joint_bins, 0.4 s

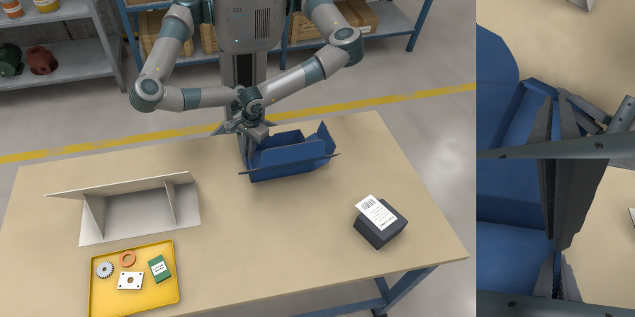R joints 82 29 -117 131 -157 87 -66, 558 -112 31, 67 1 -74, 2 -100 0, 9. L joints 96 2 -108 87 97 -69 29, 574 -107 92, 1 -6 -100, -81 -59 3, 13. Torso joints 699. Base. Camera 1367 -258 1068, -62 9 -78, 18 98 -4

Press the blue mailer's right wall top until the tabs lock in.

128 128 128 127 129 126 127 15 125 127 127 125 127 129 126 25 127 128 128 128
